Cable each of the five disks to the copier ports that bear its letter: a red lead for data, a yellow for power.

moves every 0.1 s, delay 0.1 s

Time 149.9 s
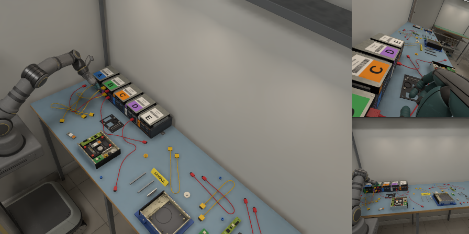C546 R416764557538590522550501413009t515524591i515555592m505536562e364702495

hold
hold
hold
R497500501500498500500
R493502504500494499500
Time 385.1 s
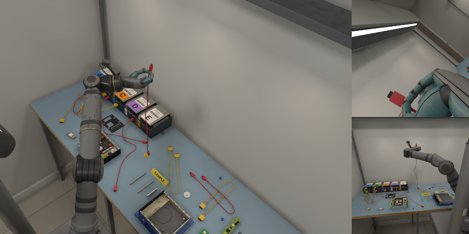C546 R491656462570485570571500429000t515530591i516542592m506537555e449687374

B499579500
B499580501
B499580500
B500579501
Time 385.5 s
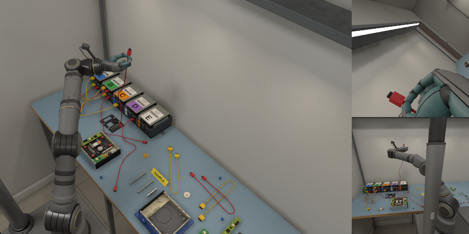C546 R468656484570485570571500429000t515530591i516542592m506537555e427687396

B500578501
B499576501
B499573500
B499570500
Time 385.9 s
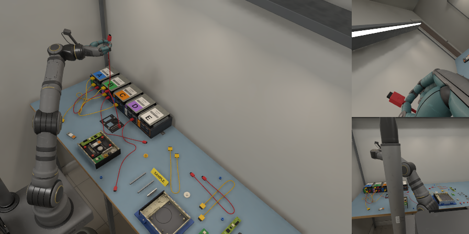C546 R446656506570485570571500429000t515530591i516542592m506537555e404687418

B500567500
B500563500
B500558500
B499552501
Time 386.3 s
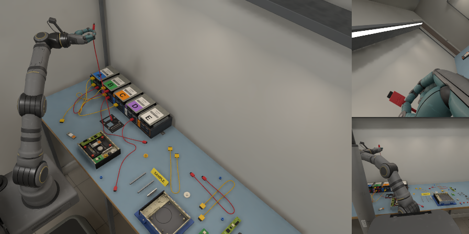C546 R426656525570485570571500429000t515530591i516542592m506537555e385687437

B499547501
B499541500
B500535500
B500528500
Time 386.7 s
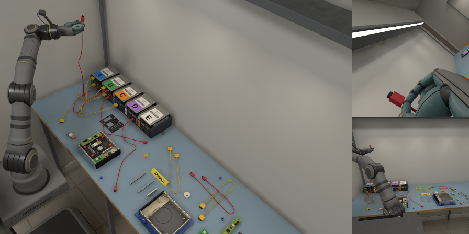C546 R412656539570484570571500429000t515530591i516542592m506537555e371687450

B500521500
B500514500
B500508500
hold
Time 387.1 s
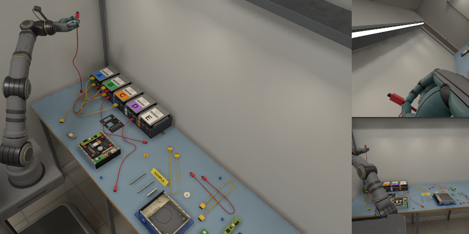C546 R405656546570485570571500429000t515530591i516542592m506537555e365687457

hold
hold
hold
hold
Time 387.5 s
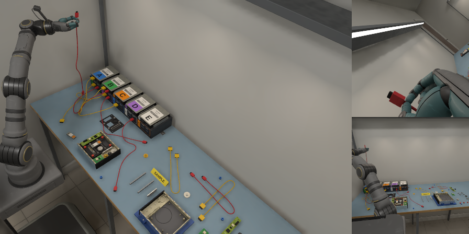C546 R405656546570485570571500429000t515530591i516542592m506537555e364687457

hold
hold
hold
hold
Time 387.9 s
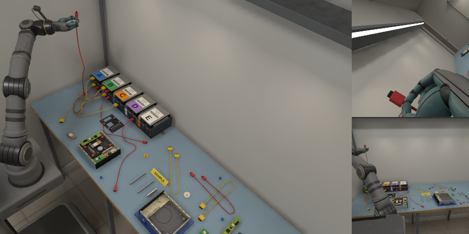C546 R405656546570485570571500429000t515530591i516542592m506537555e364687457

hold
hold
hold
hold
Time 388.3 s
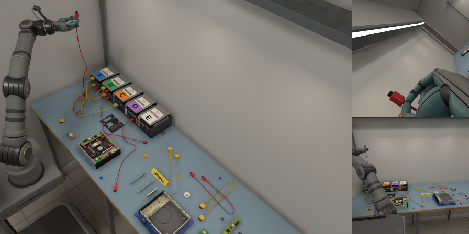C546 R405656546570485570571500429000t515530591i516542592m506537555e364687457

hold
hold
hold
hold
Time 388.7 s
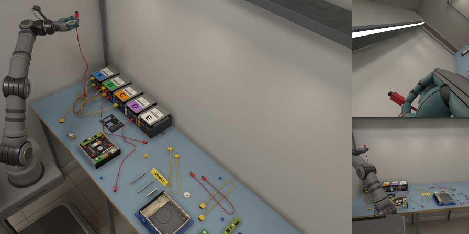C546 R405656546570485570571500429000t515530591i516542592m506537555e364687457

hold
hold
hold
hold
